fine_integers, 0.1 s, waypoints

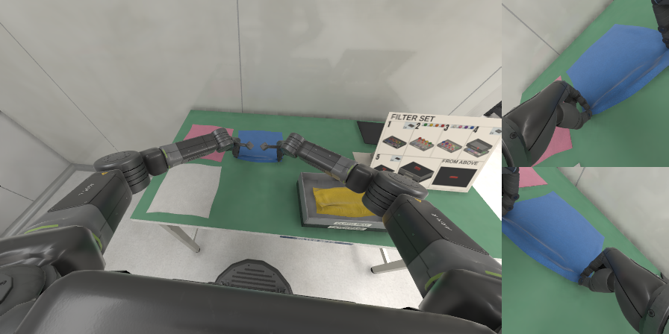R 608 -72 16, 0 1 -100, 100 9 1, 0, tips 15 42 125, 17 56 127, 6 44 64, -9 41 57, -21 39 52. L 608 137 15, 1 0 -100, -100 9 -1, 0, tips 17 -44 123, 17 -58 124, 6 -45 63, -10 -43 56, -22 -42 51. Base. Head 6 52. Camera 70 8 631, 61 6 -79, 10 -99 0
60792,-7244,1579,-21236,-23141,-120,0,1539,4230,12546,1654,5596,12682,617,4369,6403,-938,4093,5712,-2096,3943,5220,60809,13679,1513,-21188,23149,-81,0,1677,-4381,12272,1733,-5850,12435,630,-4489,6259,-1048,-4307,5564,-2200,-4185,5087,0,0,0,1045,9061

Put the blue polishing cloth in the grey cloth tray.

60669,-7243,2007,-21204,-23129,-44,0,1715,6639,11586,2110,2893,11541,616,4461,6296,-950,4067,5746,-2050,3928,5250,60718,13805,2038,-21311,23230,140,0,1726,-5885,11613,1869,-4273,11794,628,-4409,6316,-1023,-4280,5566,-2142,-4128,5182,-4,-3,-1,1074,9052
